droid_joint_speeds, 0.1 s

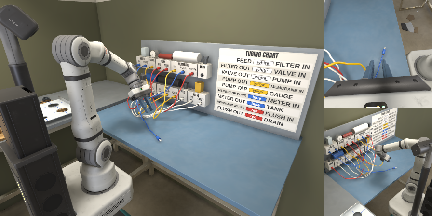R joints -21 -7 125 -35 78 124, 374 -14 131, 1 -60 -80, -100 0 -1, 22. Torso joints 280. Camera -255 -664 531, 68 61 -40, 66 -75 -2

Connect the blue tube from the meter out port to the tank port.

[0.53, 0.21, 0.29, 0.01, -0.29, 0.49, 0.80, 0.000]
